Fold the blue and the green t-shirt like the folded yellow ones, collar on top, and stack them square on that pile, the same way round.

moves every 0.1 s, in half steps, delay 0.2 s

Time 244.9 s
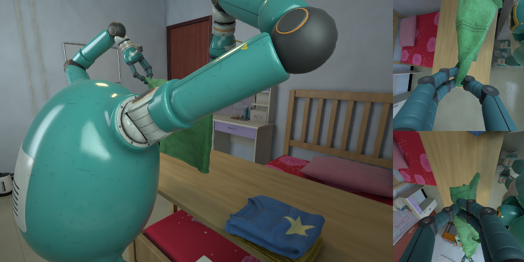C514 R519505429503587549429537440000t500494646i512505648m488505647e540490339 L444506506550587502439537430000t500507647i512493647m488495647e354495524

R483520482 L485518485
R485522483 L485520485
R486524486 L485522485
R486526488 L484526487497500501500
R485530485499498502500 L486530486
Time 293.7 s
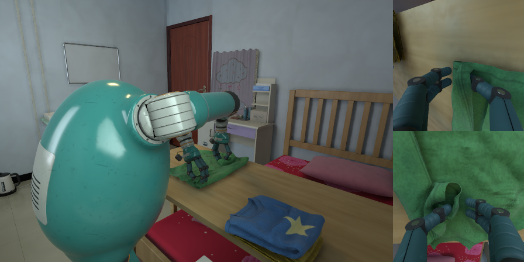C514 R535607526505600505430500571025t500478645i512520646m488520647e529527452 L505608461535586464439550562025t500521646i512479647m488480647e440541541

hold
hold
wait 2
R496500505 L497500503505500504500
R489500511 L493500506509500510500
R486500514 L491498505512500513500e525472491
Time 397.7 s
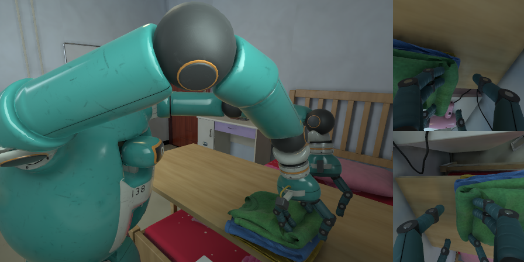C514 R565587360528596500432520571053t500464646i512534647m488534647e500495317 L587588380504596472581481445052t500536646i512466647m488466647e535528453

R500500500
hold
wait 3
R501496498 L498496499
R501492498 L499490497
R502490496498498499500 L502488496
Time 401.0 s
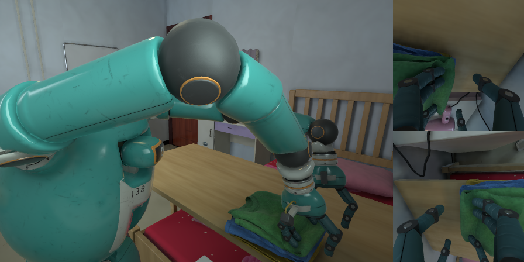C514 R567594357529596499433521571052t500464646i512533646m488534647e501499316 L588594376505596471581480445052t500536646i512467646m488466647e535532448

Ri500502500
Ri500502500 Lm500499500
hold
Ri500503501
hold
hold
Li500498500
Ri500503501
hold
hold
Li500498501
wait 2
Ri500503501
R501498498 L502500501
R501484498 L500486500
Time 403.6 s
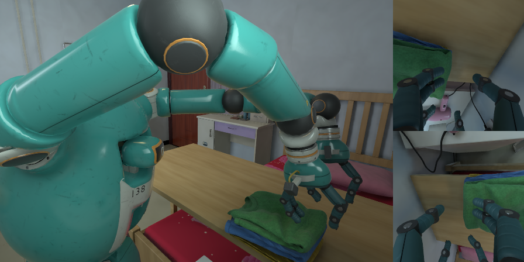C514 R566576356530596500431521570053t500464646i512534646m488534647e496490313 L589576378507596472583479449053t500536646i512466646m488466647e535524450

R458472487502494501500 L509472553503484497500e495474543
R448476485500494500500 L510474560503482497500
R444476484500494500500 L510474565503482497500
R441480485500492500500e460472466 L506478569503482497500
R441478485500492500500e457468472 L504478569503482497500
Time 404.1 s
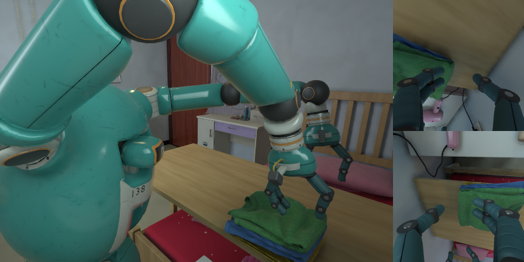C514 R554568353530595502428521566053t500464646i512534646m488534647e489483305 L591568391515596476590477463053t500536646i512466646m488466647e534518461

R443480487501494503500 L501478565502482496500
R446480489501494503500 L499480560501482498500
R447482491500494500500 L497484555503480499500
R451484493500494500500 L492484551503478499500
R450486495499494502500 L490486550501478498500e478480543
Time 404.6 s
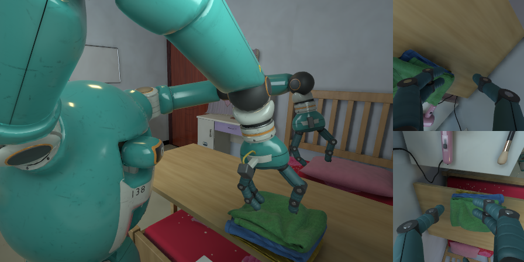C514 R539562349530595505423521561053t500464646i512534646m488534647e478477296 L592563409521596481594475479053t500536646i512466646m488466647e530514476

R450486497499494502500 L488486549502478496500e479482541
R451486497500494500500 L487486549501478498500e480488537
R453490498500494500500 L485490548501480498500e480490537
R455488499499494502500 L486488546501482498500
R457490500499494502500e473494487 L484492543501482498500
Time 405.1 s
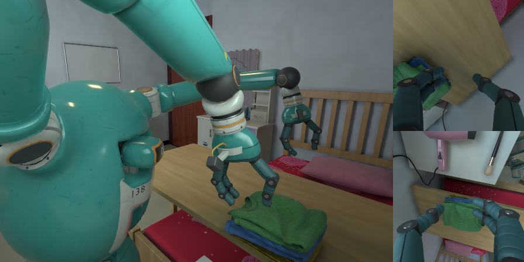C514 R525559347530595506420522556053t500464646i512534646m488534647e468473289 L589559423527595487596473499053t500536646i512466646m488466647e525510487

R459490500e472492489 L486490540501482498500
R461494501502496501500e474494489 L485494537501484498500
R462496502 L486496533501486498500
R468498500499496502500 L488496530502488501500
R483498500 L493498517
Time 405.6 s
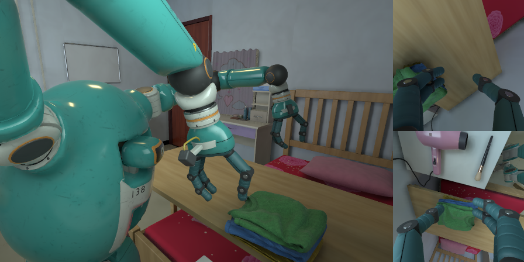C514 R513556347529595508417521552053t500464646i512534646m488534647e460472285 L584556435531595492594470514053t500536646i512466646m488466647e519508496

L498500504500498500500
hold
L500500500
Rt500495500i500505500m500505500 L497498501t500505499i500495500m500495500
R496498500t500487500i500513500m500514500 L495498507t500513499i500487500m500487500
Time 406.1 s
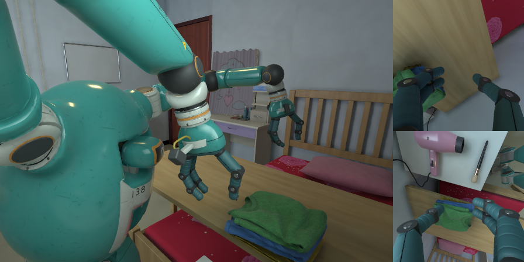C514 R510556347529596507417521551053t500464646i512534646m488534647e458471284 L583556438531595494594470518053t500536646i512466646m488466647e517507499

R493496501t500479500i500521500m500522500 L491498511500498500500t500521500i500479500m500479500
R493496501t500475500i500526500m500526500 L488496514t500524500i500474500m500474500
R491496501t500472500i500528500m500527500 L488496514500498500500t500528500i500472500m500473500
R491494501i500518500m500517500 L487496516500496500500t500522499i500483500m500483500
R492494499500498500500t500487499i500513499m500512499 L484494517t500513499i500488499m500487499
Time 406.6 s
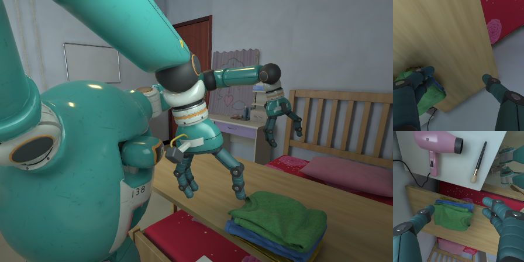C514 R509555347529596507417521551098t500442646i512557647m488557647e457471284 L581555440531595494594470519098t500558646i512443647m488443647e515507501

R489494500 L484494519499498502500i500495500
R487494499i500503500 L484494519499496502500
R487494499 L483494521
R489494500500498500500 L483494521500496500500
R489494500 L480494522500496500500
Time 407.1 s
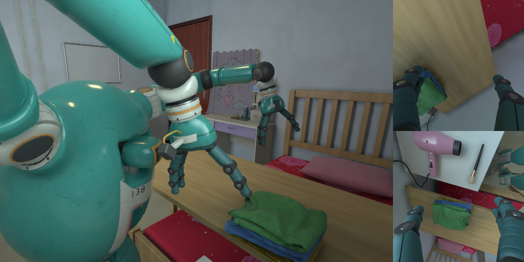C514 R506554347529596508416521550126t500424645i512575646m488573646e454471283 L577554445531595495593471522126t500575645i512426647m488426646e511506505

R487494499t500501500 L482492523500496500500
R487492501e495510487 L482492523499496502500
R487492501502498501500 L480494522499496502500
R487494499 L480494522500496500500
R487494499 L480494522498496499500
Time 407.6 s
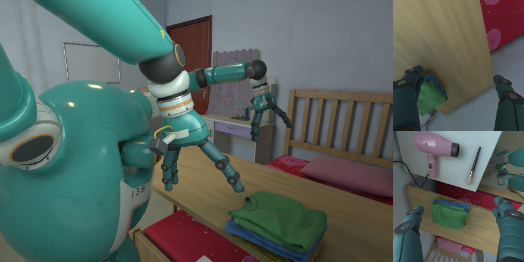C514 R502552347529595508416521549126t500425645i512574647m488574646e452472281 L572552451531595496592471526126t500575645i512426647m488425646e505504510

R487494499 L482492523498496499500
R489494500498498499500 L483492521499496502500
R489494500 L484494519499496502500
R489494500 L484494519500496500500
R489494500e483486506 L484494519500496500500
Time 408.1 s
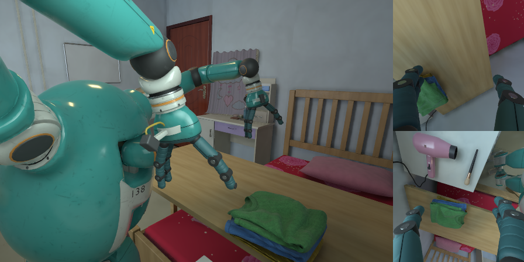C514 R499550347529595508415521548126t500425645i512574647m488574646e449473279 L566550457531595496591472530126t500575645i512426647m488425646e499503515

R488494502502498501500e474470517 L484494519
R490494503e467456532 L487494516500498500500
R492494499e463450539 L488496514500498500500
R494496498e475470524 L488500514499498502500
R496494498e489492506 L490496513
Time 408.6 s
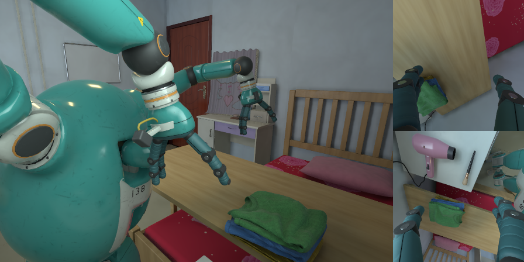C514 R496548347528595509414521547126t500425645i512574647m488574646e443467282 L562548462531595497590472532126t500575645i512426647m488425646e493502518

R498498499499500502500 L495498507500498500500
hold
hold
hold
hold
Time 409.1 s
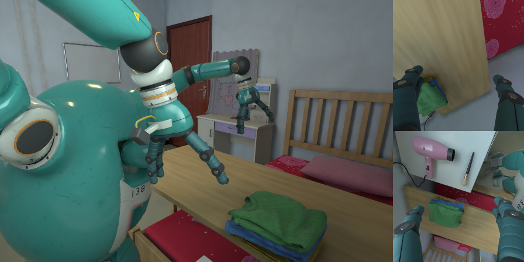C514 R495548347527596509414520547126t500425645i512574647m488574646e440463285 L560548464531595497590472534126t500575645i512426647m488425646e490502520

hold
hold
hold
hold
hold
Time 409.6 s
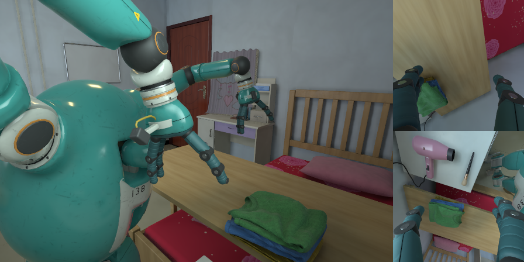C514 R495548347527596509414520547126t500425645i512574647m488574646e440463285 L560548464531595497590472534126t500575645i512426647m488425646e490502520

hold
hold
hold
hold
hold
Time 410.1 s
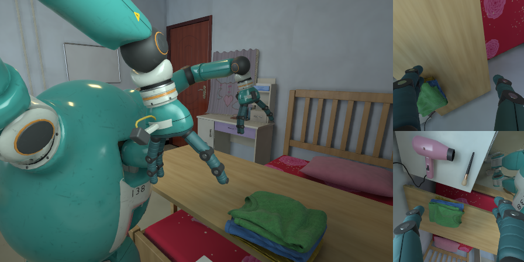C514 R495548347527596509414520547126t500425645i512574647m488574646e440463285 L560548464531595497590472534126t500575645i512426647m488425646e490502520

done
